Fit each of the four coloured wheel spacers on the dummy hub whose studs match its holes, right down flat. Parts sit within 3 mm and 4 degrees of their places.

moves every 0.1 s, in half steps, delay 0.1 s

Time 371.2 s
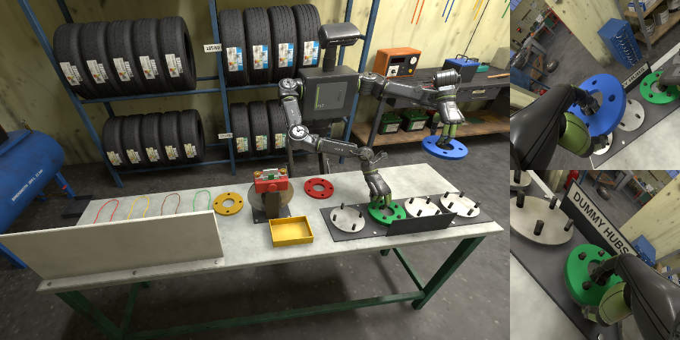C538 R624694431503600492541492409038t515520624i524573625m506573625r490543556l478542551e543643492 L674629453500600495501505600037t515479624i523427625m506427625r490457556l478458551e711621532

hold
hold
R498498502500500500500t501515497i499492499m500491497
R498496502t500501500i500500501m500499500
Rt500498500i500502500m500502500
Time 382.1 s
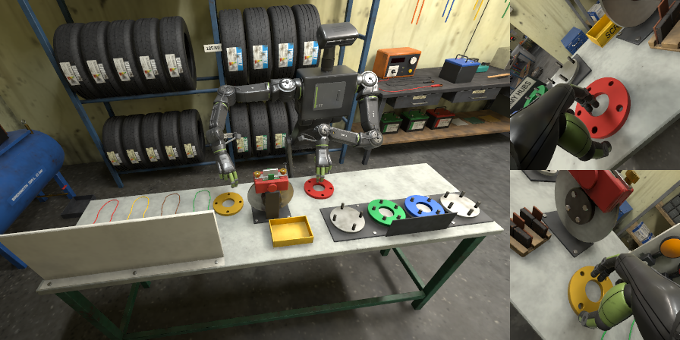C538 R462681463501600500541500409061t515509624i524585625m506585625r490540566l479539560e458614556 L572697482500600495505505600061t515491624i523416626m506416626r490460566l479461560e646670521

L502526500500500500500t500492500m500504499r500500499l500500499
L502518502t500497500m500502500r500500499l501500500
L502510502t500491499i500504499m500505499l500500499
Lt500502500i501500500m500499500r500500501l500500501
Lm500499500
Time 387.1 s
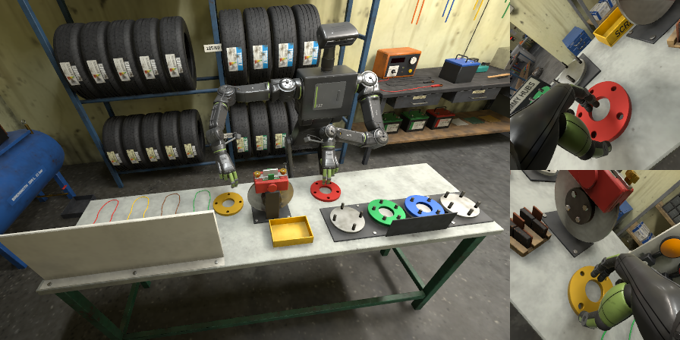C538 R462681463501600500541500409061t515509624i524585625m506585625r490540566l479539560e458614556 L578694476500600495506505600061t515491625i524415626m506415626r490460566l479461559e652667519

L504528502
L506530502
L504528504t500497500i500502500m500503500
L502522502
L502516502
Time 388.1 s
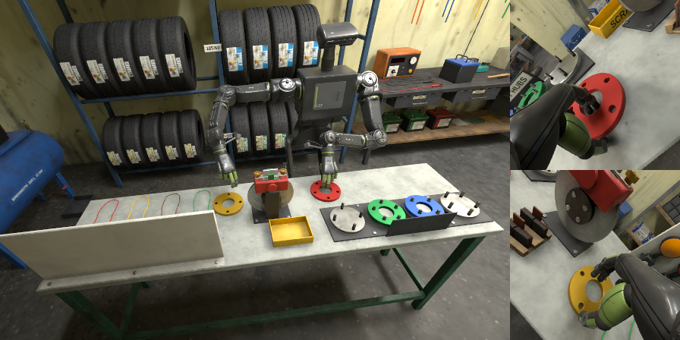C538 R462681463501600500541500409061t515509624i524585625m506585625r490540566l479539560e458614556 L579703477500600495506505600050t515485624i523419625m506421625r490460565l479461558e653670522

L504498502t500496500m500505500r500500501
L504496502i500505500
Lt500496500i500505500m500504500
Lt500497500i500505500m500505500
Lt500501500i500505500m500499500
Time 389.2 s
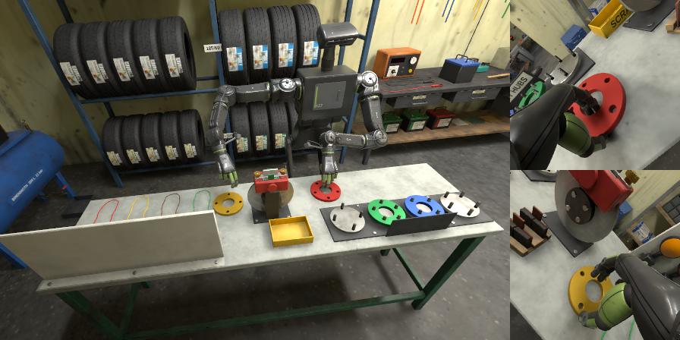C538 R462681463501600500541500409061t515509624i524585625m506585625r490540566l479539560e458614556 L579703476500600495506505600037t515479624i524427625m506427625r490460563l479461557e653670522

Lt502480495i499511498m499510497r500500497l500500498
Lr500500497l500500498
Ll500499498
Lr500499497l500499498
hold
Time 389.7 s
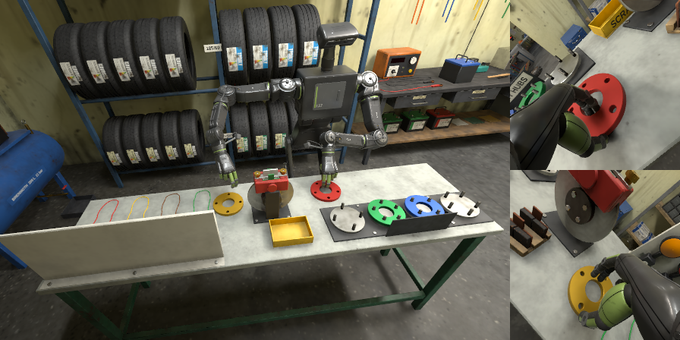C538 R462681463501600500541500409061t515509624i524585625m506585625r490540566l479539560e458614556 L579702476500600495506505600037t515480624i524428625m506427625r490460559l479460553e653670522

hold
L502496502r499499499l500499499
L502494502
L500490502
L500484502t502478495m500510497r500498499
L502480502t502475493i499513497m500512496
L502480502t502472492i498515496m499513495
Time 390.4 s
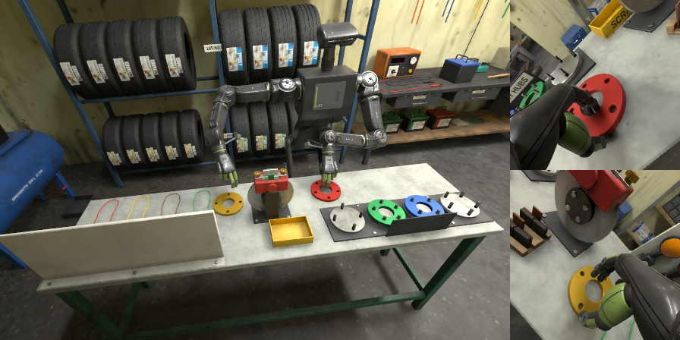C538 R462682463501600500541500409061t515509624i524585625m506585625r490540566l479539560e458614556 L579701476500600495505505600037t515479624i524427625m506427625r490458556l478459551e653670522

L500484500t503471491i498516496m499514495
L500486500
hold
hold
hold
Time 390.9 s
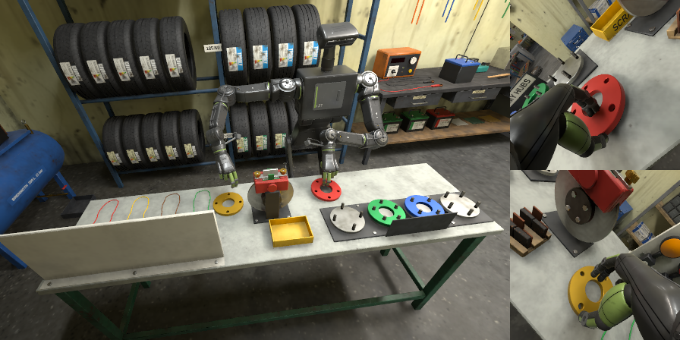C538 R462681463501600500541500409061t515509624i524585625m506585625r490540566l479539560e458614556 L579699476500600495506505600036t516478624i523427626m507428625r490457556l478459551e653669521

hold
L504506502
L502512502
L502514502
L502514502t502478494i500511498m499508498
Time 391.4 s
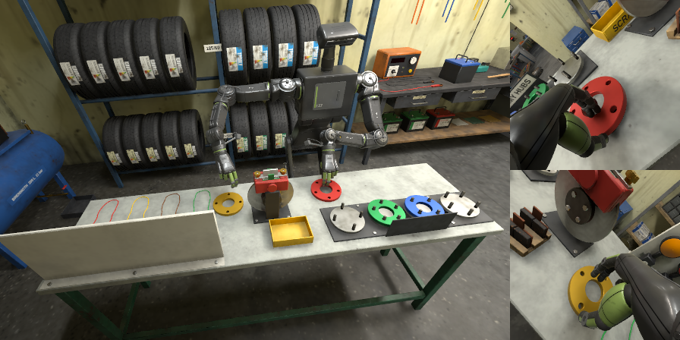C538 R462681463501600500541500409061t515509624i524585625m506585625r490540566l479539560e458614556 L579700476500600494506506600035t515479624i523428625m507429624r490457556l478459551e653670521

L504512502t500492499i500504500m500503500
Lt500501500i500499500m500499500
L504506502t500503500i500497500m500496500
Lt500504500i500495500m500494500e498496494
L502504502t500509500i500490500m500489501r500502504l500500503
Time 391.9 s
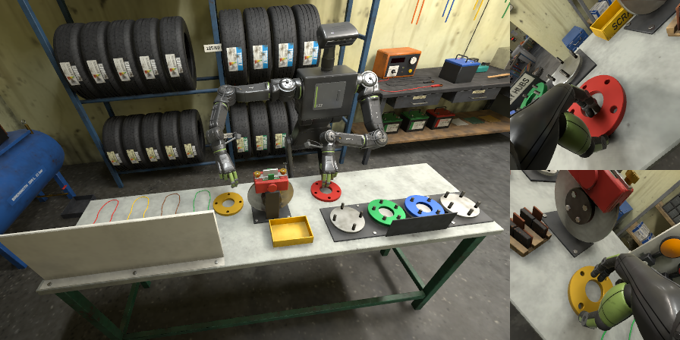C538 R462681463501600500541500409061t515509624i524585625m506585625r490540566l479539560e458614556 L579702476499600494506506600040t515482624i523426625m507428624r490457556l478459551e653671522

L502500502504500500500t500507500m499490501r500501504l500501503
L502500502506500500500i500496500m499495501r500502507l501502506
L502500502506500500500r500501504l500501503
L500500502504500500500t499500500i501501500m500502500r500500503l500500503
L500502500504500498500m500501500r500500502l500500502
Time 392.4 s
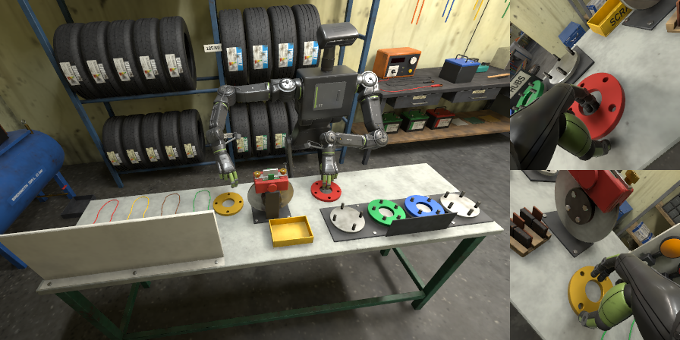C538 R462681463501600500541500409061t515509624i524585625m506585625r490540566l479539560e458614556 L579703476500600498506502600057t515489624i523417625m506417626r490459562l478460556e653670521

Lt500499500r500500502
Lr500500502
Lr500500502l501500501
Lr500501501
L504500502t500494500i500505500m500505500l501501501
L506500500
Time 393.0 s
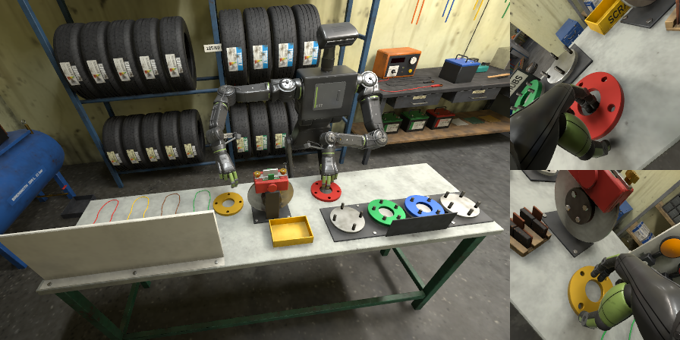C538 R462681463501600500541500409061t515509624i524585625m506585625r490540566l479539560e458614556 L579703476500600500506500600056t515489624i524418625m506418625r490460566l479460559e652670521

Li500505500m500505500
L506500500t500495500i500505500m500505500
L504500500i500505500m500505500
Lt500496500i500505500m500501500
Lt500495500i499500500
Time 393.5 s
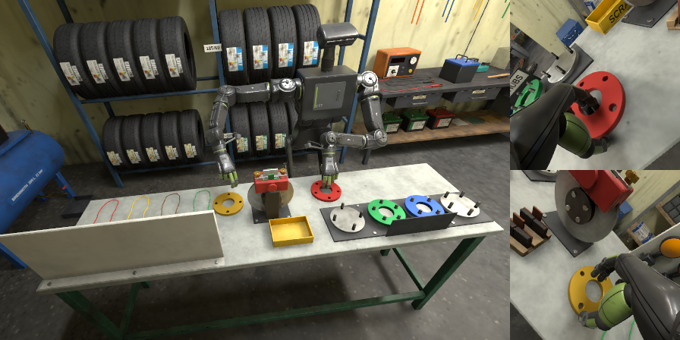C538 R462681463501600500541500409061t515509624i524585625m506585625r490540566l479539560e458614556 L579703476500600500506500600044t515484624i524426626m506425626r490460566l479461560e653670521

Li500499500
Lt500495500
Lt500495500
Lt500494500
Lt500494499i499504499m500503499
Lt501483496i499509498m500509497r500499498l500499498
Lt502473492i498514497m500514495r500500497l500500497
Lt503470491i499515497m499514496r500500497l501500497
Lt503470491i499515497m499514496r500500497l501500497
Lr500500497
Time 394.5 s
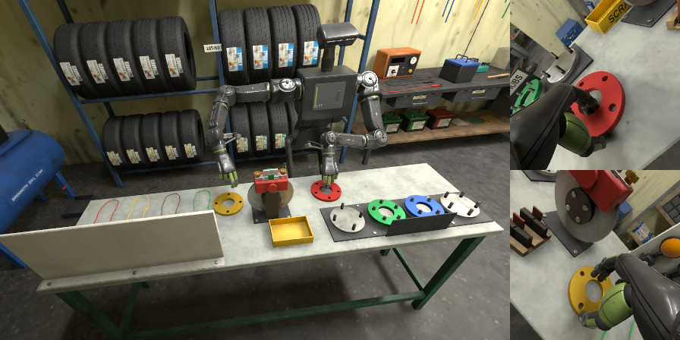C538 R462681463501600500541500409061t515509624i524585625m506585625r490540566l479539560e458614556 L579703476500600500506500600037t515479624i523427625m507427625r490460563l479461557e653670521

Lr500500497l500500498
Lr500500497l500500498
hold
Lr500499497l500499498
hold
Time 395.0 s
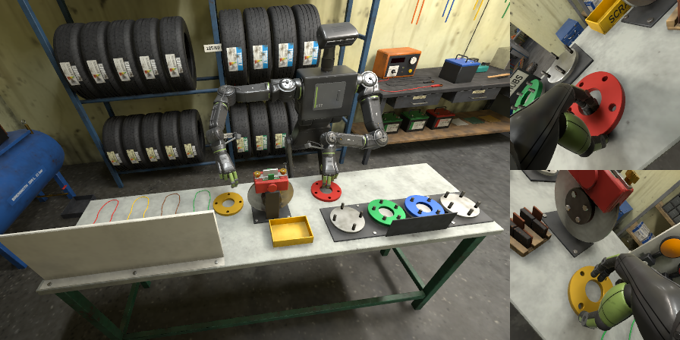C538 R462681463501600500541500409061t515509624i524585625m506585625r490540566l479539560e458614556 L579703476500600500506500600037t515479624i524427625m506427625r490460559l479461553e653670521

L502498500
L502494500r499499499l500499499
L502488500
L502482500
L502478502r500498499l500499499
L500478502
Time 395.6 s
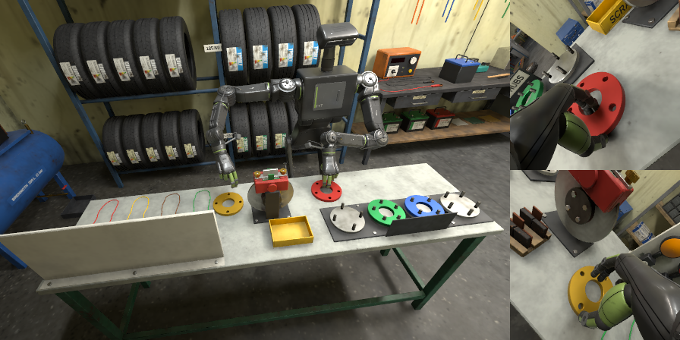C538 R462682463501600500541500409061t515509624i524585625m506585625r490540566l479539560e458614556 L579702476500600500506500600037t515479624i524427625m506427625r490459557l478459551e653669521

L500484502
hold
L502490502
hold
L502490502
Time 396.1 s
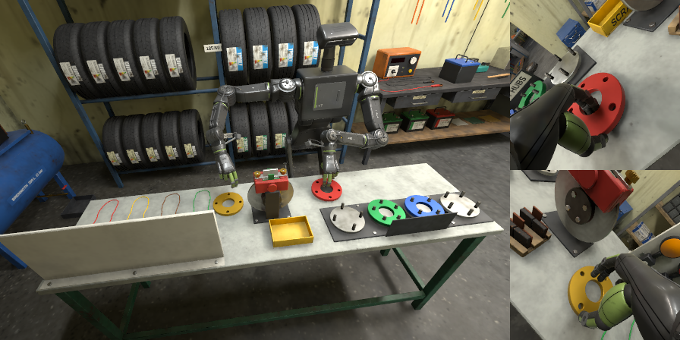C538 R462681463501600500541500409061t515509624i524585625m506585625r490540566l479539560e458614556 L579700476500600501506499600037t515478624i524426626m507426626r490457556l478458551e653669520

L512474501
L528454496i498517496m499515495
L559452487496500502500
L586462481e572482500
L600470478498502500500e586480507
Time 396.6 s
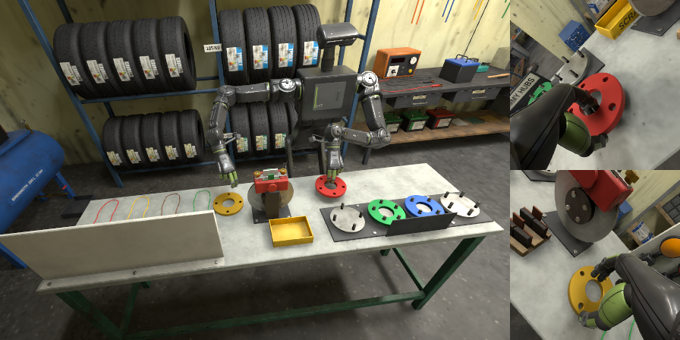C538 R462682463501600500541500409061t515509624i524585625m506585625r490540566l479539560e458614556 L585693475500600500506500600037t515478624i523426626m507426626r490457556l478458551e658667519

L600476478e583480515
L600482480496502500500e583482521
L602484478e582480527
L602486478e580478532
L602486478498502500500e575474536
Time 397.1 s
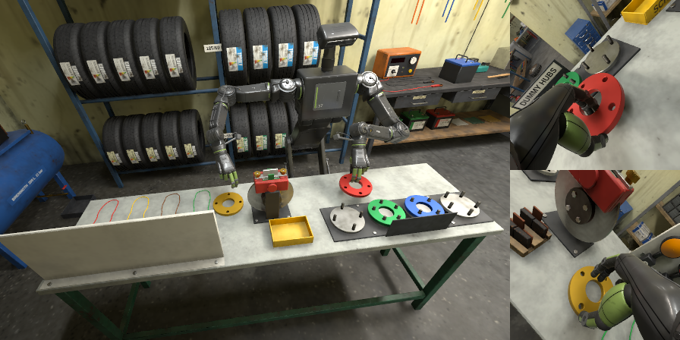C538 R462682463501600500541500409061t515509624i524585625m506585625r490540566l479539560e458614556 L613688469500600498508502600037t515478624i523426626m506427626r490457556l478458551e681662524

L602490478e571474538
L602492478496502500500e565472539
L602492478e561470541
L602490478
L602492478496502500500
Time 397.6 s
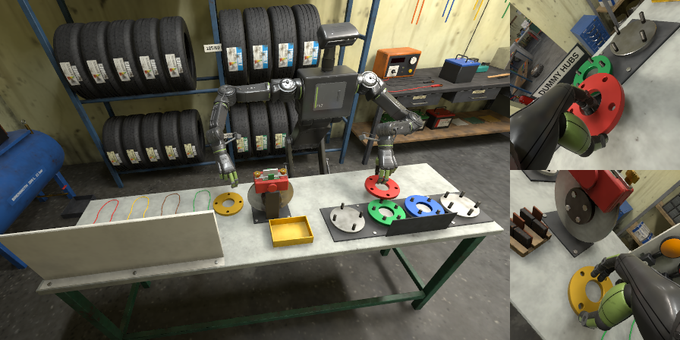C538 R462681463501600500541500409061t515509624i524585625m506585625r490540566l479539560e458614556 L640686462501600497509503600037t515478624i523426626m506427626r490457556l478458551e700654535

L604494476
L604494478
L604494478496500500500
L600494478496502502500
L602494478496502500500
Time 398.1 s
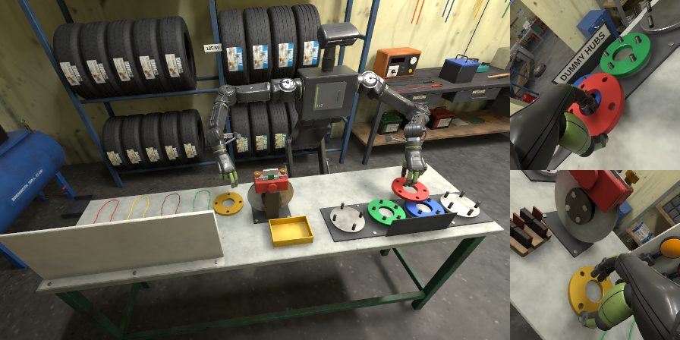C538 R462681463501600500541500409061t515509624i524585625m506585625r490540566l479539560e458614556 L667685456501600496511504599037t515478624i523426626m506427626r490457556l478458551e711647545

L600496478496502500500
L602496478
L602496478496500500500
L600498478494502500500
L594498479
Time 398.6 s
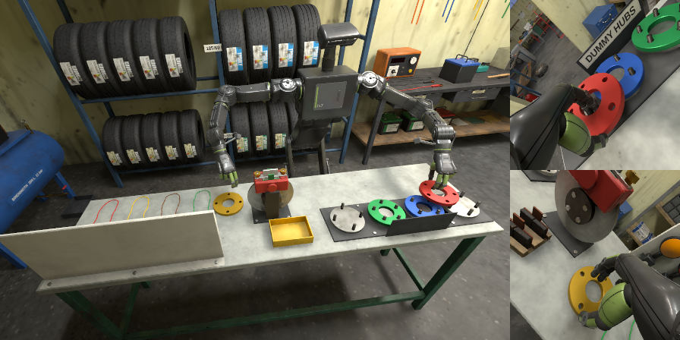C538 R462681463501600500541500409061t515509624i524585625m506585625r490540566l479539560e458614556 L695685450501600495512505599037t515478624i523426626m506427626r490457556l478458551e715642549

L586498483
L565500487
L545498491496502500500t502472492i500517496
L522496496
hold
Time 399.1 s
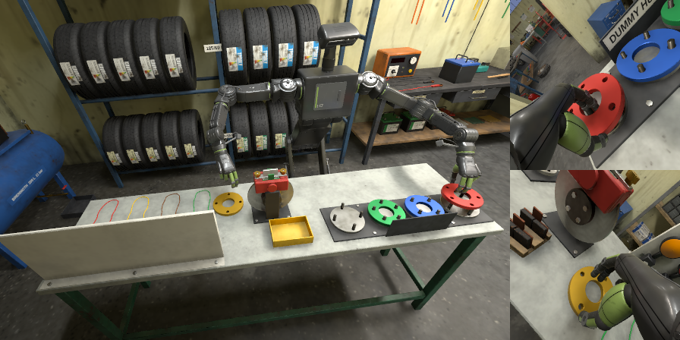C538 R463681463500600500541500409061t515509624i524585625m506585625r490540566l479539560e458614556 L715687445501600493514507599037t515478624i523426626m506427626r490457556l478458551e714641546

hold
hold
hold
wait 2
L498492504
hold
